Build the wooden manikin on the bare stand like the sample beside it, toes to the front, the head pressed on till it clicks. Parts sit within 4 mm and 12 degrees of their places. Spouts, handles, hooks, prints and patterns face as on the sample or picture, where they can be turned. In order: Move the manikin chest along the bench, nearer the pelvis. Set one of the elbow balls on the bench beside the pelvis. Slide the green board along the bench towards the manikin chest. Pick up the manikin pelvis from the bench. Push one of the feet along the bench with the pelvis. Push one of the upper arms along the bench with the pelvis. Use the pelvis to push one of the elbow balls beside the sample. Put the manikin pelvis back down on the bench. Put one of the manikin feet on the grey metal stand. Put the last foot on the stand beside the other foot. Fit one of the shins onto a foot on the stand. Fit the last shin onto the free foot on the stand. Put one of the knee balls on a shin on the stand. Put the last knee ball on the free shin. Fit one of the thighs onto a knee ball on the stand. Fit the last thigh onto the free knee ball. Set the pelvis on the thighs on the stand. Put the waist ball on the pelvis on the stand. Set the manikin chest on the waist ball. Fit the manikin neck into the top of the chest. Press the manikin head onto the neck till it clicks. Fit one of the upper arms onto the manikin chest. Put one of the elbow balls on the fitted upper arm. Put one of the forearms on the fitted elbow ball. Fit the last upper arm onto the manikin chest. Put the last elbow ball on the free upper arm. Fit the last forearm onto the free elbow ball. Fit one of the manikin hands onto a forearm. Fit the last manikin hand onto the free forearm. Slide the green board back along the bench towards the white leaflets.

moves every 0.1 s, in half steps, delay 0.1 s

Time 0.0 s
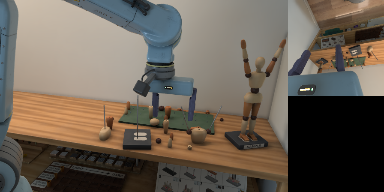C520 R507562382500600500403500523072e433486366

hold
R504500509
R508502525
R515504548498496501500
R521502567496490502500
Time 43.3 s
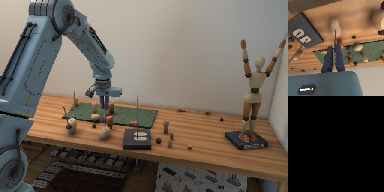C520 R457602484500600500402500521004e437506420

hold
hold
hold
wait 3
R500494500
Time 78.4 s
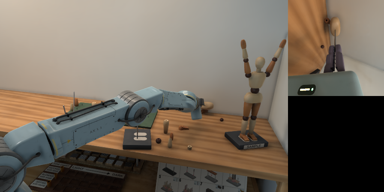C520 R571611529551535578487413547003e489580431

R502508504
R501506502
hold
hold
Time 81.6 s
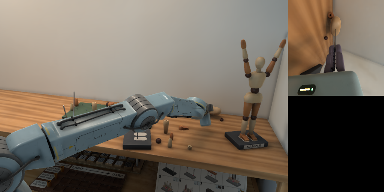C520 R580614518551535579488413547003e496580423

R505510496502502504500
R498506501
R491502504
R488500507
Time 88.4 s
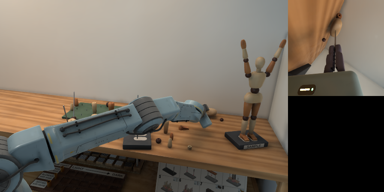C520 R574617520546534582456429555003e500579418

R499502509
R498500512
R496500512
R498500512500498500500
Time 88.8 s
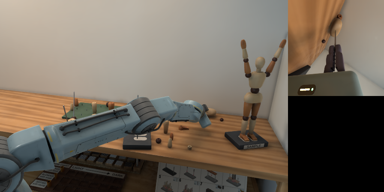C520 R574618522546534582456429555003e498581420

R498498512
R498498510
R500498504
hold
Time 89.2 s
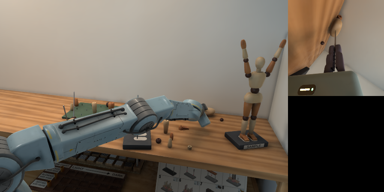C520 R573618524545535582455429555003e496583424

hold
hold
hold
R500494500502500499500
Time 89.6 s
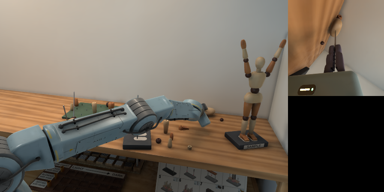C520 R574618524546535582455429555003e495583424

R500488500503502501500
R500482500505504502500
R497478503508504503500
R496482510510506504500
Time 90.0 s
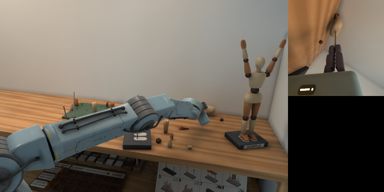C520 R573615524547533582457427554003e496581423

R495488519510508504500
R496500521508508503500
R498506520505506502500
R499508513
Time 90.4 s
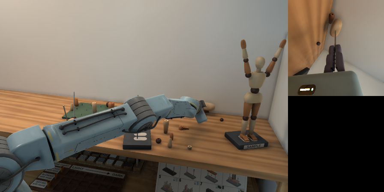C520 R572613527550530581463423551003e495582425

R498506510503500501500
R501504502
R499506503
hold
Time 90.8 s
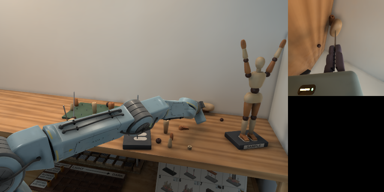C520 R572615529550530581464422551003e492586428

hold
hold
hold
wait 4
R501504493
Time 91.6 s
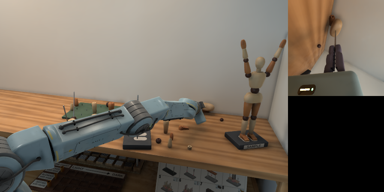C520 R572615529550529581464422550003e492587428

R502504488
R501504482498500501500
R499502483
R500502485
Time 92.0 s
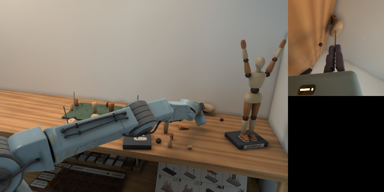C520 R572616526550529581464422551003e496585424

R500502489
R497500493
R493500499
R492500501
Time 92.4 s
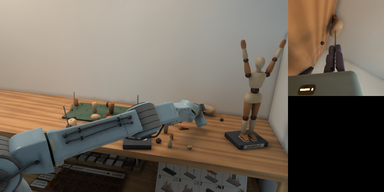C520 R572616524550530581463422551003e500583418

R492500501502500499500
R494494502
R499488503
R501488508500500500500
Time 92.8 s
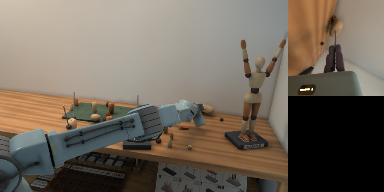C520 R570615524550529581463422551003e501584416

R504492509
R504492509
R504494505
hold
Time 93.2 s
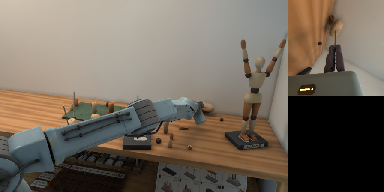C520 R571614526550530581464422551003e498582420

R501498502
hold
hold
R502504504497498497500
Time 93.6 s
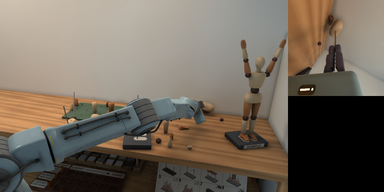C520 R571613526550530581464422551003e498581421

R503500507492496492500
R501496513489494489500
R503496512489492489500
R501500513492494490500
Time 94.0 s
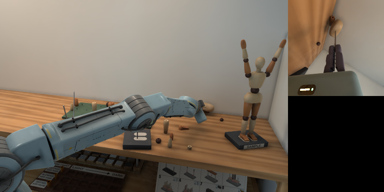C520 R572614528549532581458428555003e494581426

R499504507495496493500
R501504502
hold
R503504497498500501500
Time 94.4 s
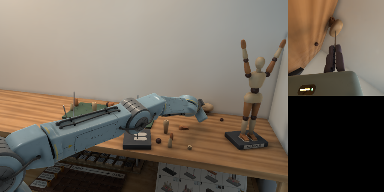C520 R572615529548533581454431556003e491585430

R502500490
R505496485496500502500
R505494481496500502500
R505494481496498502500
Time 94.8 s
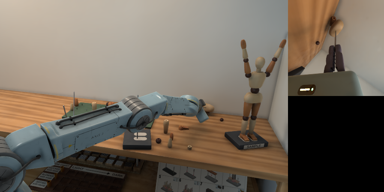C520 R572614526548535581454431557003e492583429

R505494481497498503500
R506496482
R506496482498500501500
R509498481496500502500
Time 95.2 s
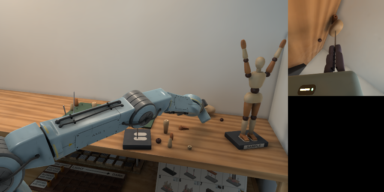C520 R573613522546537580455432558003e494577425

R508498484
R505500487498498501500
R506500489
R504498490
